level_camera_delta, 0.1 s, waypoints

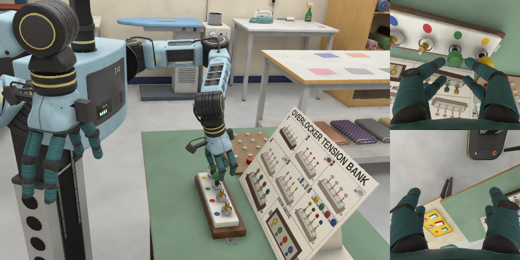R -191 312 482, 0 100 0, 28 0 96, 112, tips 19 -66 131, 19 66 131, -19 66 131, -19 -66 131. L 108 555 884, 24 97 9, -38 1 93, 32, tips 19 24 131, 19 -24 131, -19 -23 131, -19 23 131. Base. Camera 660, 2 44 90, 100 -5 0

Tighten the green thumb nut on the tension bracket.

R500500501 L489496510500394500501t500501500i500500500m500500500r500500500 B500500500
